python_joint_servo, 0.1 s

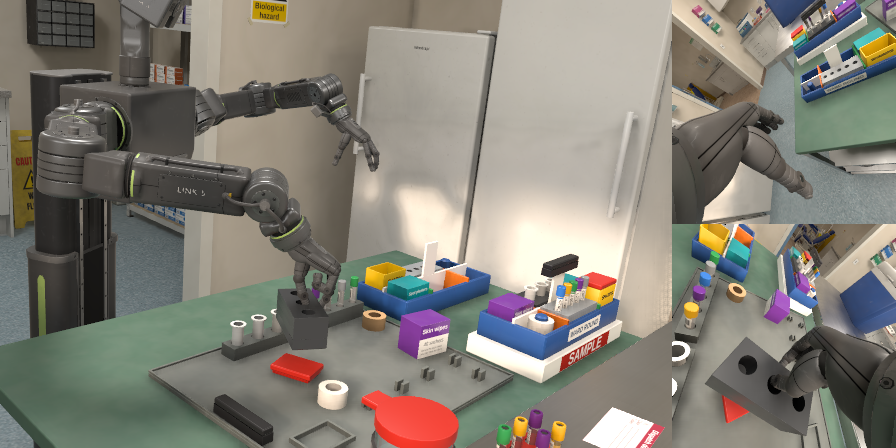R joints 92 60 -96 82 100 -52 -14, 598 -325 130, -3 -2 -100, 84 55 -4, 4, tips 13 28 104, 13 51 105, 5 38 53, -8 34 48, -18 35 43. L joints 130 87 -115 123 78 -71 38, 454 354 232, 0 0 -100, -100 0 0, 81, tips 13 10 103, 18 -89 104, 3 -90 105, -11 -90 102, -24 -88 86. Torso joints 727. Base. Camera 920 -1324 552, -27 92 -27, 95 31 9
right.servo_j([1.611, 1.049, -1.681, 1.434, 1.737, -0.903, -0.252])
right.gripper.move(0.004)
right.move_thumb(0.013, 0.028, 0.104)
right.move_index(0.013, 0.051, 0.105)
right.move_middle(0.005, 0.038, 0.053)
right.move_ring(-0.008, 0.034, 0.048)
right.move_little(-0.018, 0.035, 0.043)
left.servo_j([2.267, 1.521, -2.007, 2.141, 1.357, -1.246, 0.656])
left.gripper.move(0.081)
left.move_thumb(0.013, 0.010, 0.103)
left.move_index(0.018, -0.089, 0.104)
left.move_middle(0.003, -0.090, 0.105)
left.move_ring(-0.011, -0.090, 0.102)
left.move_little(-0.024, -0.088, 0.086)
torso.move(0.727)
base.move(0.000, 0.000, 0.000)

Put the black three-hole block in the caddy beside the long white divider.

right.servo_j([1.614, 1.040, -1.683, 1.432, 1.730, -0.906, -0.242])
right.gripper.move(0.000)
right.move_thumb(0.015, 0.049, 0.095)
right.move_index(0.017, 0.031, 0.096)
right.move_ring(-0.008, 0.035, 0.047)
left.servo_j([2.263, 1.524, -2.010, 2.128, 1.360, -1.237, 0.642])
base.move(0.010, 0.026, -0.018)
